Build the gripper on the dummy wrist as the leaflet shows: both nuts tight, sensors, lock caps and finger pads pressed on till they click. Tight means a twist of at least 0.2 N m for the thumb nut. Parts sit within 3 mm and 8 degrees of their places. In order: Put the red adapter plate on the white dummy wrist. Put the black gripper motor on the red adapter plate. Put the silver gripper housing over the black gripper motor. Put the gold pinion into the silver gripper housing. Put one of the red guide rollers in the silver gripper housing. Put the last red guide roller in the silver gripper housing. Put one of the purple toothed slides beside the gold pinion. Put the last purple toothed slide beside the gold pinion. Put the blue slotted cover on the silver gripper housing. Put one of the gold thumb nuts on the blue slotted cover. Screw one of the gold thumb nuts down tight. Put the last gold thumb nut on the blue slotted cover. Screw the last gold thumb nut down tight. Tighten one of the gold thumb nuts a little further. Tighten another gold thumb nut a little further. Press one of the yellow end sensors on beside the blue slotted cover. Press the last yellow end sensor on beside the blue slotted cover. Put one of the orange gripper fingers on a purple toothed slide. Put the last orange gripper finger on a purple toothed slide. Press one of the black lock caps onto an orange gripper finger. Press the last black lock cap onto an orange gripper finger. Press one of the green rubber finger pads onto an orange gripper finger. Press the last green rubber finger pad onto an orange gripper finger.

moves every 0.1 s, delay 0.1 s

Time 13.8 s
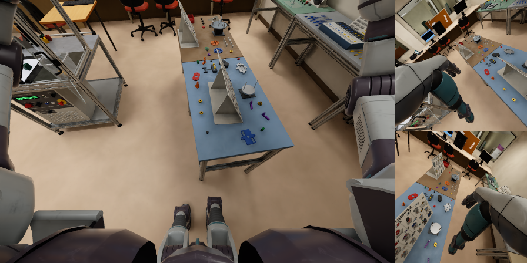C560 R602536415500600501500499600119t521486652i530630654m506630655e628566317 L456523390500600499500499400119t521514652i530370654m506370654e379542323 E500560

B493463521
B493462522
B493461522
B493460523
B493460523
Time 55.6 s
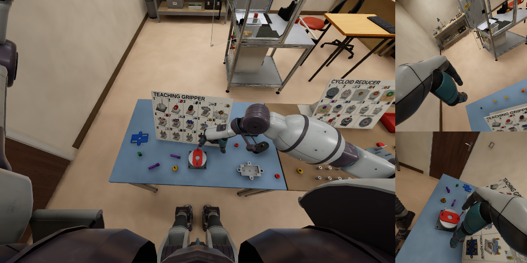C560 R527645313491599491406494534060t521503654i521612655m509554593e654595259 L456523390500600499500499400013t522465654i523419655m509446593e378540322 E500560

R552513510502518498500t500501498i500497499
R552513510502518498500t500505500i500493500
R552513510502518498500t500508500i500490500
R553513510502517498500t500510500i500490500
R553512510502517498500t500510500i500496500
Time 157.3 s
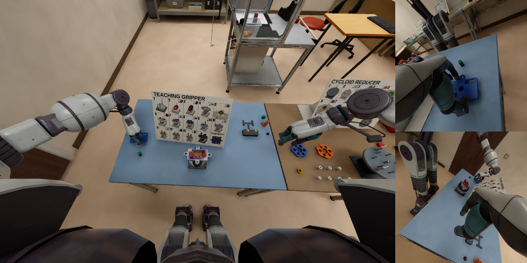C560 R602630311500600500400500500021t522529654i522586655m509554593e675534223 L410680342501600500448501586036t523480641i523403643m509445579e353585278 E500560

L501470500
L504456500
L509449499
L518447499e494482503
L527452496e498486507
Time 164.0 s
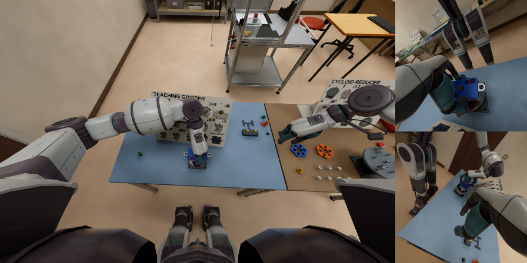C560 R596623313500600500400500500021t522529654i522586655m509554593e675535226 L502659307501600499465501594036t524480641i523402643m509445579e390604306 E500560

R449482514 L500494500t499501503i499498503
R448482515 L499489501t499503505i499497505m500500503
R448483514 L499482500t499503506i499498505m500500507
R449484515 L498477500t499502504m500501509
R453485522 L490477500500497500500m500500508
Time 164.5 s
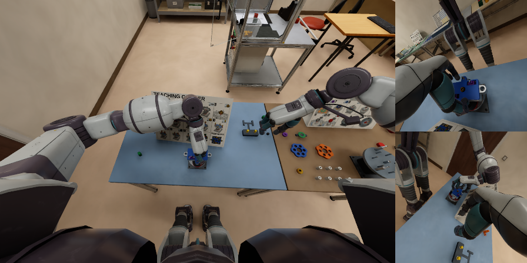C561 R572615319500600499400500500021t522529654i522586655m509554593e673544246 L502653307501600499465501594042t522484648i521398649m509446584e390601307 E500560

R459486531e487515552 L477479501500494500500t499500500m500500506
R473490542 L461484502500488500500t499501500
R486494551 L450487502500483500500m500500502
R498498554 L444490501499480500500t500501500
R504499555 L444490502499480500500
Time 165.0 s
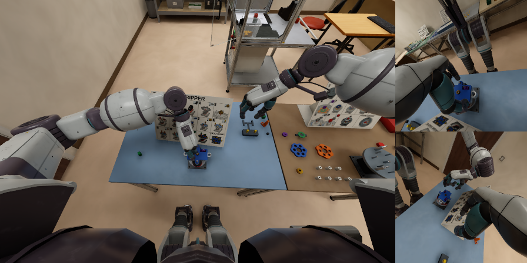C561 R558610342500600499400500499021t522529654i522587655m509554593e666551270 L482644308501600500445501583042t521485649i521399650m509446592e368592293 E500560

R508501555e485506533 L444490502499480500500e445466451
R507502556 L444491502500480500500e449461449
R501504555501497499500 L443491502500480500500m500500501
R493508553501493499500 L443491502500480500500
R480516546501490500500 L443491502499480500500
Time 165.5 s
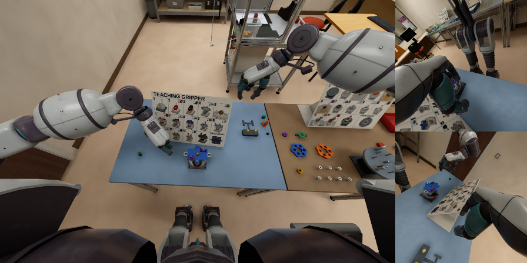C560 R559611370499600499400499495021t522529654i522587655m509554593e655556290 L453638309501600500419500558042t522485648i521399650m509446593e343573267 E500560

R469522538501490500500 L444490502499480500500
R460526528501489500500e462515542 L444490503500480500500
R457527522501489500500e461514539 L444490502500481500500
R455528519501489500500e460515536 L444490501500481500500
R455529518501489500500e457518534 L445491501500481500500
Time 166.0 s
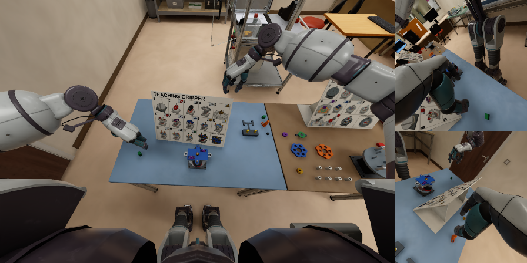C560 R542622384498600499402498478021t522529654i522587655m509554593e635564311 L427634310501600500405501530042t522485648i521399650m509446593e331548241 E500560

R455529518501489500500e455517532 L450492502500482500500
R455528519500489500500e452516531 L457493502500485500500
R455529519500489500500e449515529 L466495501500488500500
R455529520501489501500e447514527 L474496501500491501500
R456526520501490501500 L486497501500495501500
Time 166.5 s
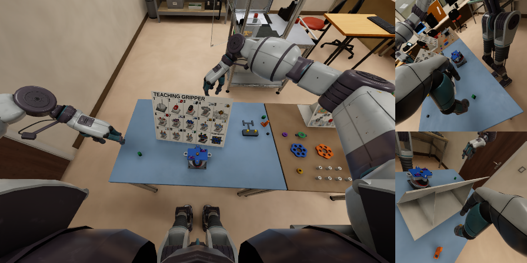C561 R516638395498600498410497457021t522529654i522587655m509554593e610572326 L403630311500600500400500502042t522485648i521399650m509446593e330530226 E500560

R458527518500490500500 L495499500500498500500
R464526515501491500500
R471524512501493500500
R482523508 L501500500
R490520504
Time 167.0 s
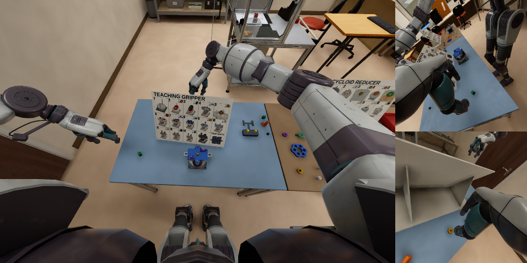C561 R500650402497600497416496446021t522529654i522587655m509554593e585579334 L402629311500600500400500500042t522485648i521399650m509446593e330529225 E500560

R498512502
R499504500501500500500
Re502496501
hold
hold
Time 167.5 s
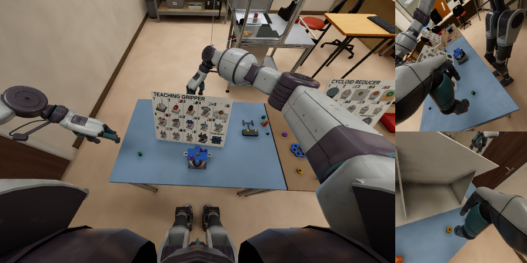C560 R498655402498600498416497445021t522529654i522587655m509554593e583579334 L402629311500600500400500500042t522485648i521399650m509446593e330529226 E500560

hold
hold
Re501490503
Re502481506
Re501476508
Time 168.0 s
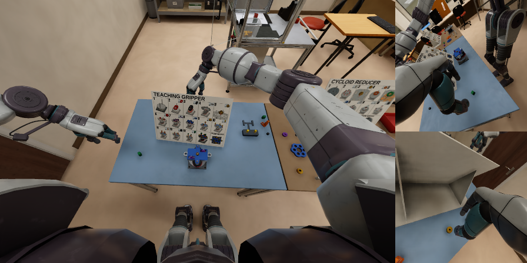C560 R498654403498600498416497446021t522529654i522587655m509554593e583575336 L402629311500600500400500500042t522485648i521399650m509446593e330529225 E500560

Re500477508
Re499476508
Re498476507
Re496477507
Re495477507
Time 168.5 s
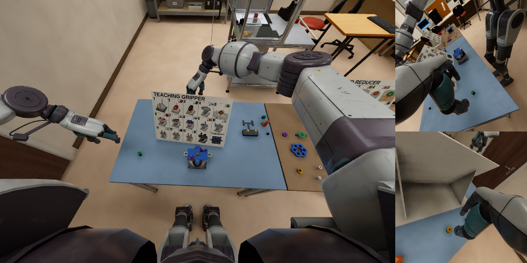C560 R498655402498600498416497446021t522529654i522587655m509554593e582563339 L402629311500600500400500500042t522485648i521399650m509446593e330529225 E500560

Re494477506
R501499501e495483504
Re497491502
hold
hold
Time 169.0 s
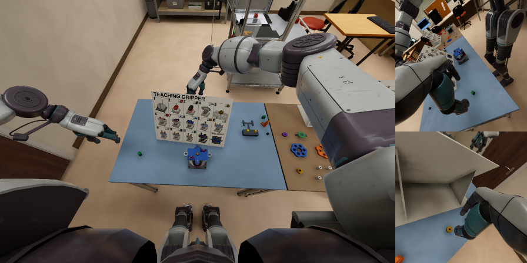C560 R499655402498600498416497446021t522529654i522587655m509554593e581557341 L402630311500600500400500500042t522485648i521399650m509446593e330529226 E500560

hold
hold
R499513500
R498526501
R498536501
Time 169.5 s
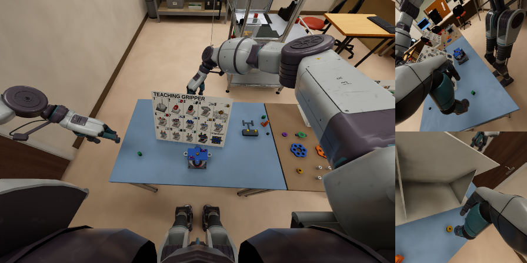C560 R498661403497600498416497445021t522529654i522587655m509554593e578560341 L402630311500600500400500500042t522485648i521399650m509446593e330529226 E500560

R499534503e483522498
R499529502e485521497
R499522501e490521495
R499513499e496515496
Re499505499
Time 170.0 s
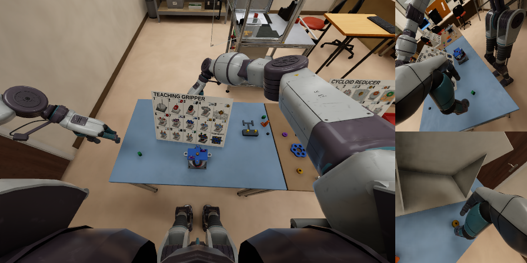C560 R498673403497600498416496446021t522529654i522587655m509554593e572571339 L402630311500600500400500500042t522485648i521399650m509446593e330529226 E500560

R500500501
hold
hold
hold
hold
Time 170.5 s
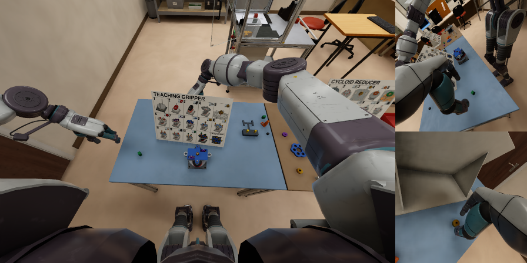C560 R498673404498600498416497446021t522529654i522587655m509554593e572571339 L402630311500600500400500500042t522485648i521399650m509446593e330529226 E500560

hold
R500507500
R499514500
R499517499
R499513500
R500506501
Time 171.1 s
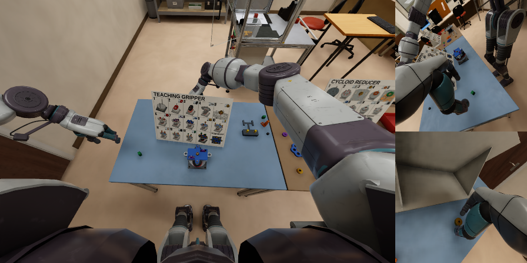C561 R498678404497600498416497446021t522529654i522587655m509554593e569576338 L402630311500600500400500500042t522485648i521399650m509446593e330529225 E500560

R500503499
hold
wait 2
Lt500503502i500496502
R500501500 Lt501512504i500487504
Lt502520504i500480504
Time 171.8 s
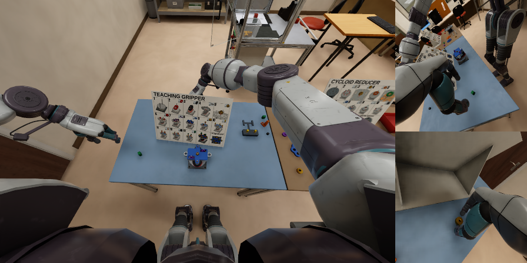C560 R498679404498600498416497446021t522529653i522587655m509554593e569576338 L402630311500600500400500500045t522487650i521396651m509446593e330529226 E500560

Lt500521502i501482502
Rt500500499 Lt501516500i501486499
Lt499510499
Rt499501500
hold
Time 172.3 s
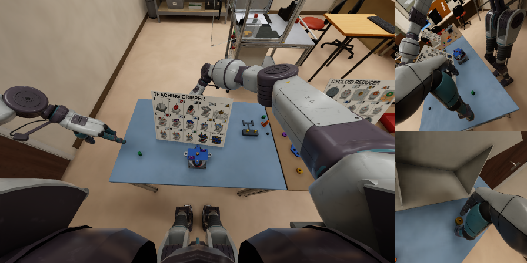C560 R497679404498600498416497446021t521529653i522587655m509554593e569576338 L402630311500600500400500500085t522514652i522371653m509446593e330529226 E500560

Rt500501500i500498500 Lt500498500i500502500
Rt500504500i501495500 Lt499495501i499505501
R501501500t500505500 Lt499492501i499508501
R501500499i500495500 Lt500491501i500509501
Rt500504500i500495500 Lt500490501i500510501
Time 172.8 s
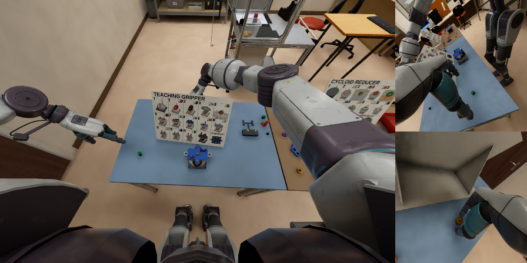C560 R498679404498600498416497446014t521533653i523581655m509554593e569576338 L402630311500600500400500500070t522504653i521382655m509446593e330529226 E500560

Rt500504500i500495500 Lt500489500i500510500
Rt500504500i501495500 Lt500489500i500510500
Rt500505500i501495500 Lt500489500i500511500
Rt500502499i500498499 Lt500490500i500511500
R500499500t501505498i501495498m500500498 Lt500489500i500511500
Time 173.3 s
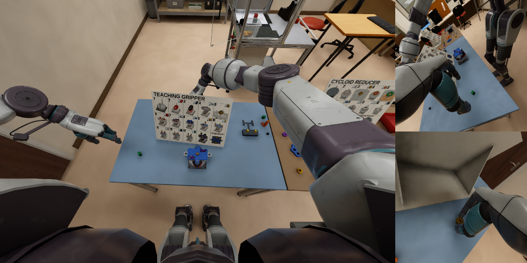C560 R498679404498600498416497446010t521535653i524577655m509554593e569576338 L402630311500600500400500500045t522488653i521399655m509446593e330529226 E500560

R500496500t501509497i501492497m500499496 Lt500490500i501511500
R500483501i501491498 Lt500490500i501511500
R503469500m500500496e518478505 Lt500491500i500505500
R513458498m500500496e532469504 Lt500491500i500505500
R524456493m500500496e543467500 Lt500501500
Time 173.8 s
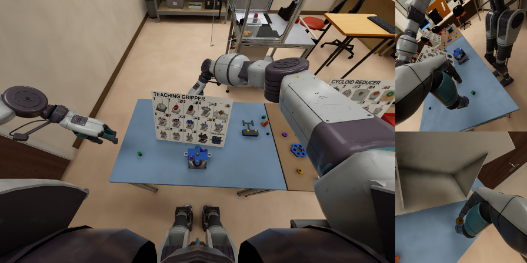C561 R501666403498600499416498446008t521537653i524576655m509554587e577568339 L402630311500600500400500500025t521473653i522410655m509446593e330529225 E500560

R538464489499501501500m500500496e551472494 Lt500498499i501508499m500500497
R549474487e554478489 Lt500499500i500502500m500499500
R555483486499502501500m500500496e554484485 Lt500499500
R556486485e552486482 Lt500496500i500503500m499500500
R556485486499501500500m500500497e549486480 Lt500498500i500499500m500500501
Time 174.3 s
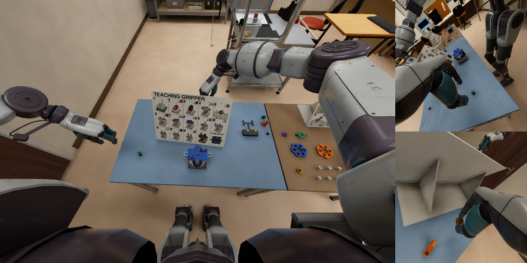C561 R523655397497600499415497447008t521537653i524576655m509554582e604556333 L402629311500600500400500500023t522473653i522414655m509445593e330529225 E500560

R556486485499501500500m500501498e545487479 Lt500497500i500502500m500501500
R556487484e543489477 Lt500499500i500498500m500500501
R556486485499501500500m500502498e541488475
R556487485499501500500e539489475
R555488484499502500500e537490474
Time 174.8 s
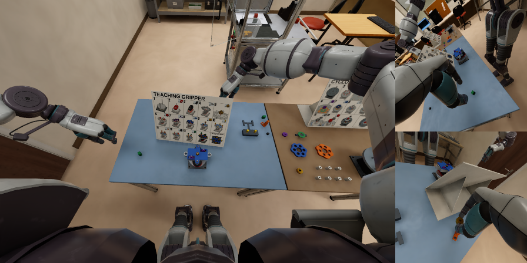C560 R551648389497600499414497449009t521537653i524576655m509556579e627550321 L402630311500600500400500500021t522471653i523414655m508446593e330529226 E500560

R553486482e537489471
R550486476499501500500e536488468
R538490463499501500500e537490465
R524493452e537490461
R508496444499501500500e533492462
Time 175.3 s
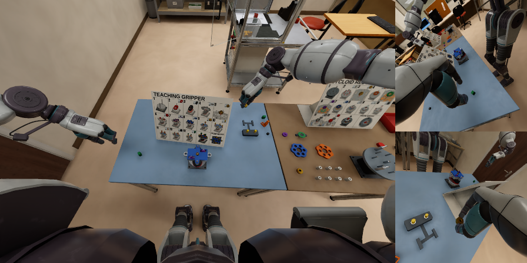C561 R573642373497600499413497451009t521537653i524576655m509556578e646544303 L402629311500600500400500500021t522470653i523414655m508446593e330529225 E500560

R498498442499501500500e528494463
R493499442499501500500e525496465
R492499442499501500500e523496465
R492500442499501501500e521498465
R492499442499501501500e520498465
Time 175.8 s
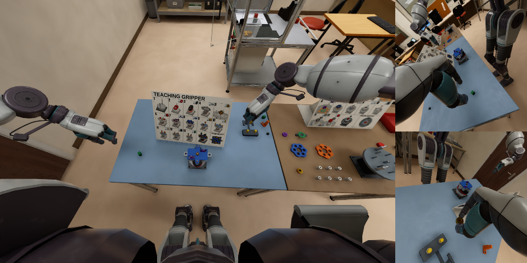C561 R570642341497600500412497453009t521537653i524576655m509556578e660542285 L402630311500600500400500500021t522470653i523414655m508446593e330529226 E500560

R490500442499501501500e518499466
R486500444499501500500e514500471
R474497454500502500500e507500484
R461498464e498501504
R449499480499501501500e488503526
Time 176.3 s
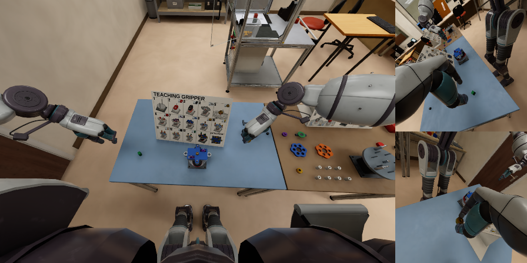C560 R560642318497600500411497455009t521537653i524576655m509556578e665541275 L402630311500600500400500500021t522470653i523414655m508446593e329529226 E500560

R443497495e479502541
R441497503500501501500e473502549
R441498505e469502550
R441498504500501501500e465502550
R441496505501502501500e462500548
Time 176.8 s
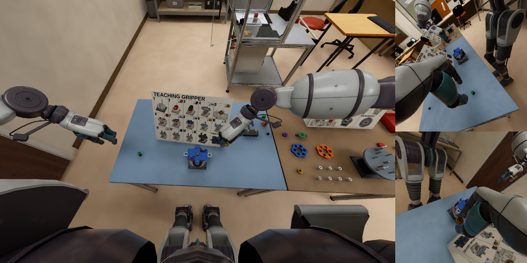C561 R527640317497600499410497457009t521537653i524576655m509556578e651542298 L402629311500600500400500500021t522470653i523414655m508446593e330529226 E500560

R442499504e459501547
R444501505e458503544
R451506505500501501500e461505537
R461513504e466509529
R477519502501501501500
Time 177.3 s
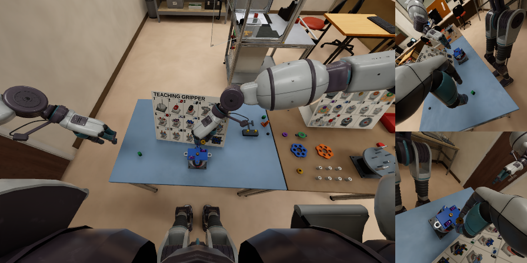C561 R505642318497600498409496458009t521537653i524576655m509556578e631543319 L402630311500600500400500500021t522470653i523414655m508446593e330529225 E500560

R490520501
R498514501
R500505501
hold
hold
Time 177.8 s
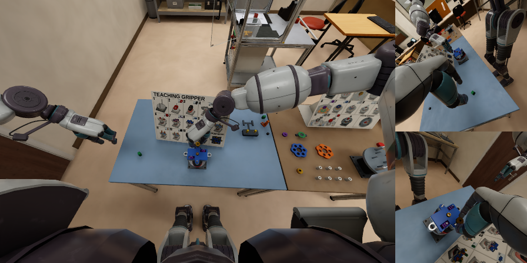C560 R502648319496600500409496459009t521537653i524576655m509556578e627547321 L402629311500600500400500500021t522470653i523414655m508446593e330529225 E500560

hold
R500501500
R501503501499500501500
R501505501
R501505501
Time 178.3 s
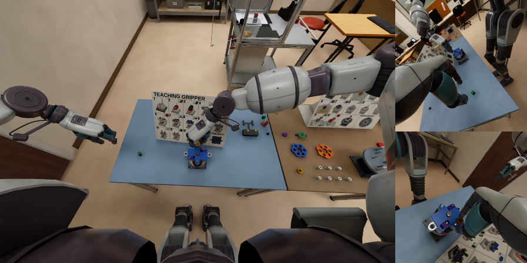C560 R502649319495600499409495459009t521537653i524576655m509556578e628549321 L402629311500600500400500500021t522470653i523414655m508446593e330529225 E500560

R500504501
R499503500
R499503500499500500500
R500503500
hold
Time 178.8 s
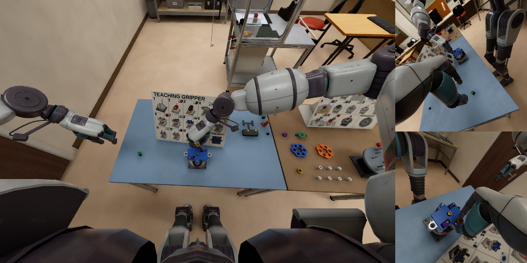C560 R502651319495600498409495459009t521537653i524576655m509556578e627550321 L402629311500600500400500500021t522470653i523414655m508446593e330529225 E500560

R500502499t502508499i501491497
R500502500
R500503500
R500503500
hold
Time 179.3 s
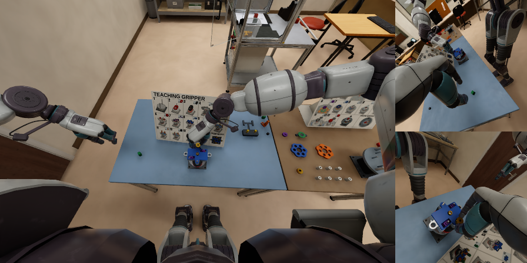C560 R502652319495600498409495459009t522536653i524576654m509556578e627551321 L402629311500600500400500500021t522470653i523414655m508446593e330529225 E500560

R500502500
R500500500
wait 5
Rt501507498i501493498
Rt500503499i500497499
Rt500499500i500501500
hold
Rt500499500
Rt500499500i500501500
Rt500497500i499502500
Rt500496500i499504500
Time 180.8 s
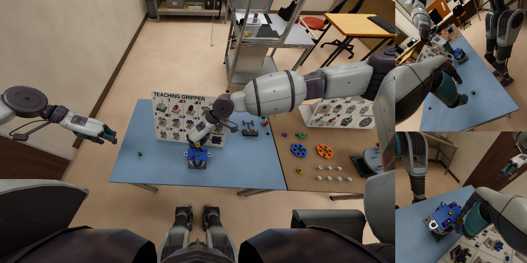C560 R502652319495600498409495459014t521533653i523579655m509556578e627551321 L402629311500600500400500500021t522470653i523414655m508446593e330529225 E500560

Rt500497500m500500502
Rt501500500i499503500m500499507
Rt500501500i500502500
Rm500498509
Rt500501500m500499506
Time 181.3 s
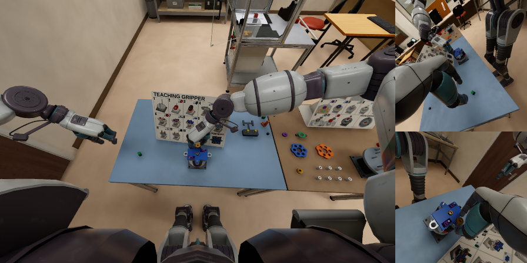C560 R502652319495600498409495459016t522532653i523583655m509554588e627551321 L402629311500600500400500500021t522470653i523414655m508446593e330529225 E500560

R501500501502496498500m499500506
R501500500504493496500
R504500493504494496500m500500503
R508500486501497498500
R513500490m500500501
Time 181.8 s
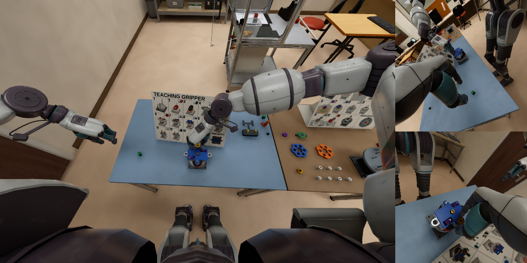C561 R505652316499600502412500452015t522533653i523583655m509554593e626549322 L402630311500600500400500500021t522470653i523414655m508446593e330529225 E500560

R515500501
R503500519500500500500e499499501
R486499532e484501512
R473499525e475501518
R472500506i499491499e476500516
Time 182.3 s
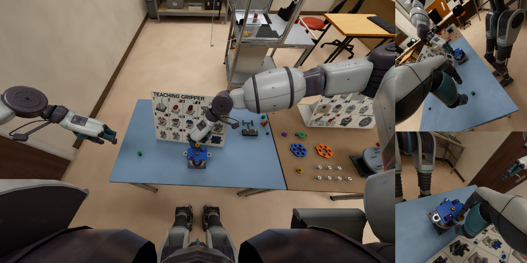C560 R500652324499600501412500452016t522533653i523585655m508554593e623549324 L402629311500600500400500500021t522470653i523414655m508446593e330529225 E500560

R489502478e492498506
R510500465i500499500e511495493
R526499476e524495484
R528499496e524498483
R511500523e508501494
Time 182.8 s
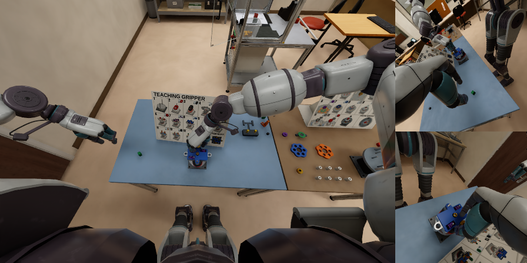C560 R506652316499600502412500452016t521532653i523583655m508554593e627548322 L402629311500600500400500500021t522470653i523414655m508446593e329529226 E500560

R489500537e488504508
R473500526e476503517
R472501506e476500517
R489501477e492497506
R511499465e511494493
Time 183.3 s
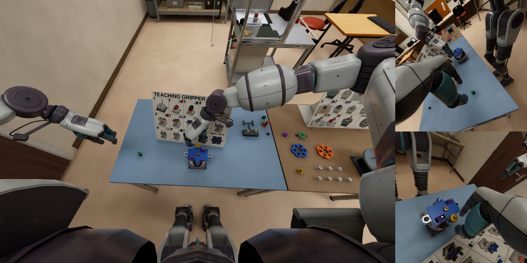C561 R499653320500600501412500452016t521532653i523583655m508554593e621549325 L403630310500600499400500500021t522470653i523414655m508446593e331529224 E500560

R526498476e524495484
R528500496e524499483
R511500523e508501494
R489500537e488503508
R473500526e476503517
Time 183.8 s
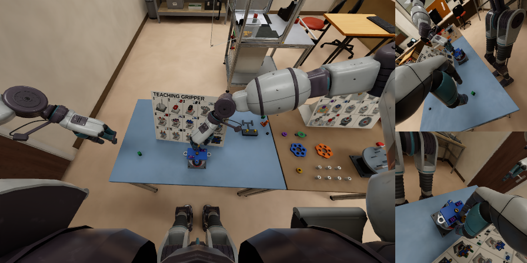C560 R503652324499600502412500452018t521532653i523589656m508554593e625548323 L402629311500600500400500500021t522470653i523414655m508446593e329529226 E500560

R472501507e476500517
R489501478e492497506
R511500464e511494494
R526498476e524495484
R528500496e525499483
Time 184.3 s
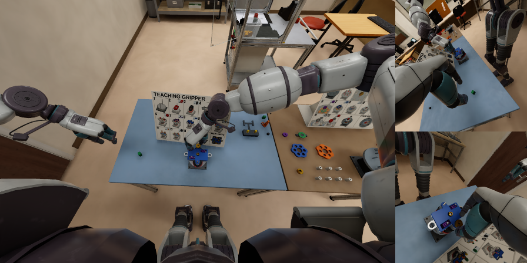C560 R503652315500600502412500452018t520531654i523583655m508554593e624547323 L402630311500600500400500500021t522470653i523414655m508446593e330529226 E500560

R511499524e508501494
R489501536e488504508
R473501526e476504517
R472501506e476500517
R489501478e492497506
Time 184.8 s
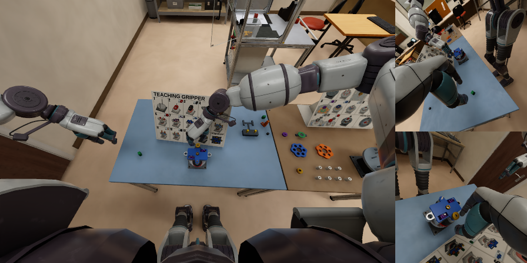C561 R499652323500600501412500452016t521532653i523584655m508554593e621548325 L402630310500600500400500500021t522470653i523414655m508446593e330529225 E500560

R511499464e511494493
R526499476e524494484
R528500496e524499483
R511500524e508502494
R489500536e488504508
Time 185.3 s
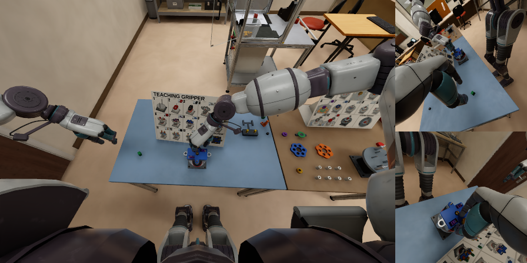C560 R505652320499600501413500451018t521532653i524588656m508554593e626547322 L402629311500600500400500500021t522470653i523414655m508446593e329529226 E500560

R473501526e476503517
R472501506e475500517
R489502477e491497507
R511500464e511494494
R526499476e524495484
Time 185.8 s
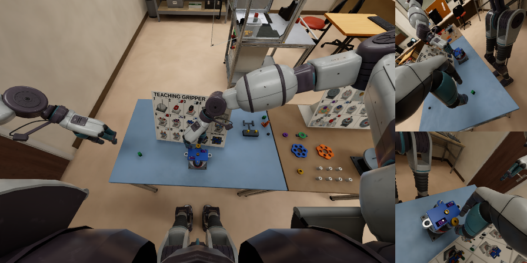C561 R502652315500600502412501452020t519529654i523583655m508554593e621546325 L402630311500600500400500500021t522470653i523414655m508446593e330529225 E500560

R528499497e525499483
R511500523e508502494
R489500536e488504508
R473500526e476503517
R471501507e475500517
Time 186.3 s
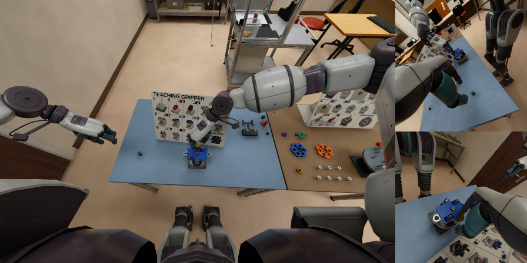C561 R500652324499600501412500452016t521532653i523584655m508554593e623547325 L402629311500600500400500500021t522470653i523414655m508446593e330529225 E500560

R489502477e491497506
R511499465e510493493
R527499476e524495484
R528501496e525499484
R510500523e508502495
